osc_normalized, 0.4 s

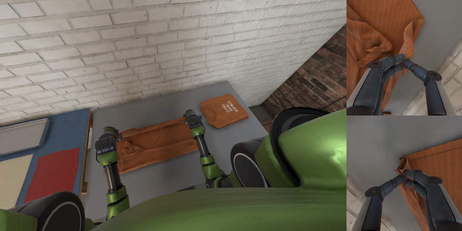R 521 -239 54, 34 1 -94, -92 23 -33, 0, tips 0 -8 143, 12 8 145, -12 7 145. L 474 259 140, 34 0 -94, 90 29 32, 0, tips 0 6 143, 12 -7 145, -12 -7 145. Base. Head -15 58. Camera 98 -18 855, 51 -14 -85, -26 -97 0

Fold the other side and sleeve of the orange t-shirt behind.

[-0.039, -0.003, -0.021, 0.006, -0.088, -0.017, 1.00, 0.000, 0.006, 0.000, 0.000, 0.000, 0.000, 0.000, 0.000, 0.000, -0.182, -0.004, -0.118, -0.015, -0.116, 0.020, 1.00, 0.000, 0.000, 0.000, 0.000, 0.000, 0.000, 0.000, 0.000, 0.000, 0.000, 0.000, 0.000, 0.000, 0.000]
